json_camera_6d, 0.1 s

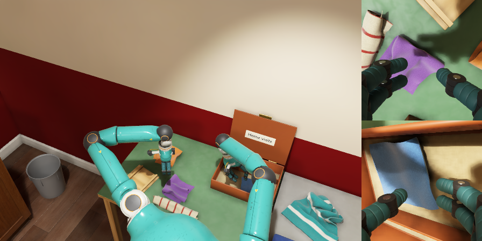R 293 282 1597, 42 80 44, -80 9 59, 34, tips 0 -26 145, 12 25 147, -12 25 147. L -68 229 1555, 1 74 67, -5 -67 74, 34, tips 0 26 145, 12 -25 146, -12 -25 146. Base. Camera 1336, 0 -75 -66
{"right": {"position": [0.293, 0.282, 1.597], "rotation": [-0.425, 0.599, -0.679, -0.805, 0.095, 0.586], "gripper": 0.034, "thumb": [0.000, -0.026, 0.145], "index": [0.012, 0.025, 0.147], "middle": [-0.012, 0.025, 0.147]}, "left": {"position": [-0.068, 0.229, 1.555], "rotation": [-0.999, 0.036, -0.031, -0.047, -0.667, 0.744], "gripper": 0.034, "thumb": [0.000, 0.026, 0.145], "index": [0.012, -0.025, 0.146], "middle": [-0.012, -0.025, 0.146]}, "base": [0.000, 0.000, 0.000]}

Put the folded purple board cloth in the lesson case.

{"right": {"position": [0.281, 0.268, 1.587], "rotation": [-0.425, 0.600, -0.678, -0.831, 0.038, 0.555], "gripper": 0.035, "thumb": [0.000, -0.026, 0.146], "index": [0.012, 0.024, 0.146], "middle": [-0.012, 0.025, 0.146]}, "left": {"position": [-0.075, 0.205, 1.573], "rotation": [-0.981, 0.133, -0.141, -0.194, -0.655, 0.730], "gripper": 0.034, "thumb": [0.000, 0.026, 0.145], "index": [0.012, -0.025, 0.147], "middle": [-0.012, -0.025, 0.147]}, "base": [0.000, 0.000, 0.000]}
